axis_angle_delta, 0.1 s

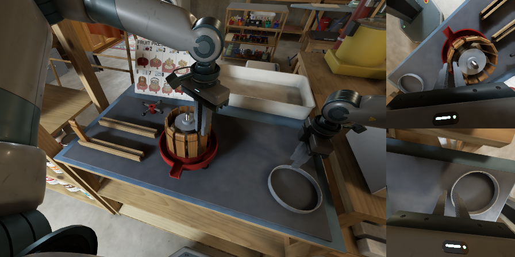R 559 -246 60, 1 0 -100, -100 1 -1, 24. L 483 98 209, 0 0 -100, 52 86 0, 16. Base. Head 17 46. Camera 133 22 582, 66 20 -72, 29 -96 0

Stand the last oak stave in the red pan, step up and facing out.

right position: 0.0 0.0 0.0; rotation: -0.96 -0.27 -0.09 0.1
left position: -0.3 2.4 3.1; rotation: 0.02 -0.03 1.00 7.2; gripper: 1.5
base: 0.0 0.0 0.0
